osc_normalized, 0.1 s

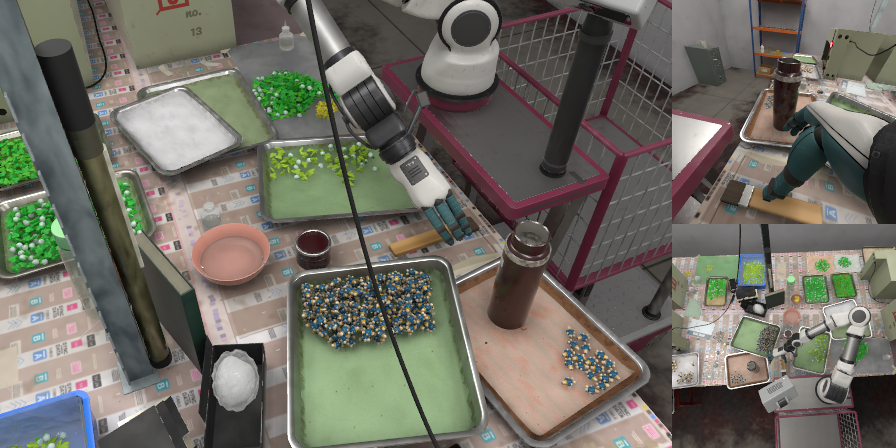R 477 218 110, -47 7 -88, 8 100 4, 92, tips 15 -6 124, 21 101 125, 4 100 125, -13 101 122. Camera 985 873 887, -29 -64 -71, -91 40 0

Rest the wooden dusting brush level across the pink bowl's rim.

[-0.011, -0.069, -0.052, -0.012, -0.066, 0.029, -0.92, 0.000, 0.000, 0.000, 0.000, 0.000, 0.000, 0.000, 0.000, 0.000, 0.000, 0.000, 0.000]
